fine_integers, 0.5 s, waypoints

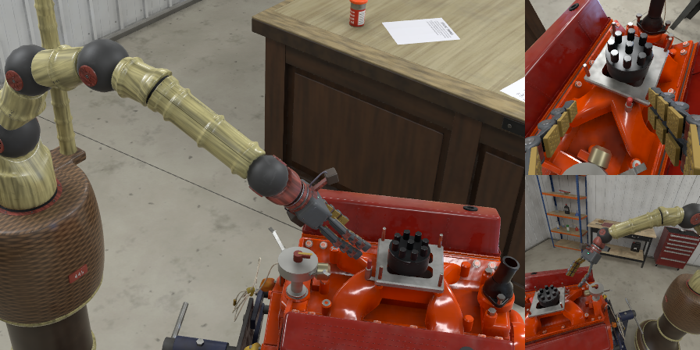R 847 279 368, 38 58 -72, 83 -56 -1, 92. Camera 1507 -851 1482, -50 63 -59, 78 63 1
84738,27936,36801,-23183,-12239,-9290,9207

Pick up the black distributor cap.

93151,32818,37495,-22617,-12882,-9304,11436
